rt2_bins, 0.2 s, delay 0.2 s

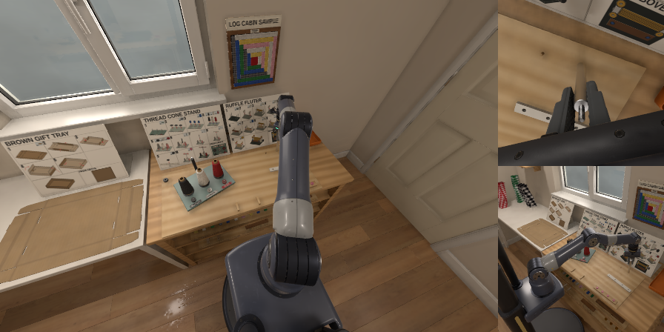R 670 -268 874, 1 0 -100, 60 -80 1, 17. Base. Camera 14 129 1533, 60 -19 -78, -31 -95 0

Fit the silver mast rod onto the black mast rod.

0 128 130 136 128 129 132 238 128 128 128
